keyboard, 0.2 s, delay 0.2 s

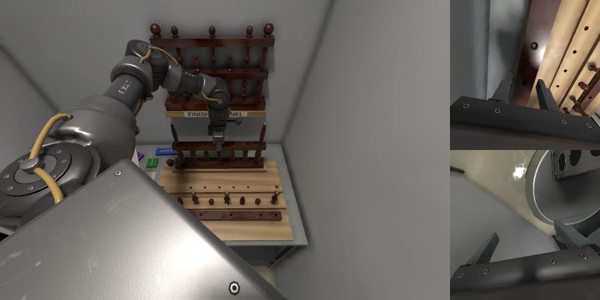R 206 987 -296, -1 100 2, -77 -2 64, 110. L -28 636 574, -1 100 9, 1 9 -100, 47. Base. Head 39 50. Camera 1609, 0 76 64, 100 0 0

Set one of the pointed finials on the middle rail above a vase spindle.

L> d8 r20 s19 k1 x9
